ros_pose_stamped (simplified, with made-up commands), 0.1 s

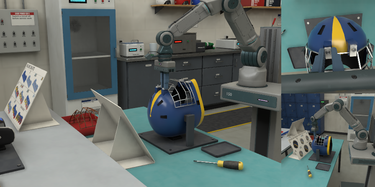R 598 -137 1034, 0 1 -100, -17 -98 -1, 13. Base. Camera 1643 931 1331, -63 -75 -22, -76 64 -1
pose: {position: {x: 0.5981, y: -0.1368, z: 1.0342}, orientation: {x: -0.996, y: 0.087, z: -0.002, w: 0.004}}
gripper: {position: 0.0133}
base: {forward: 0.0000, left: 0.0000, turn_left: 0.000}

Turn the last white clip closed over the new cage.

pose: {position: {x: 0.5972, y: -0.1369, z: 1.0322}, orientation: {x: -0.996, y: 0.085, z: -0.001, w: 0.000}}
gripper: {position: 0.0096}
base: {forward: 0.0000, left: 0.0000, turn_left: -0.001}
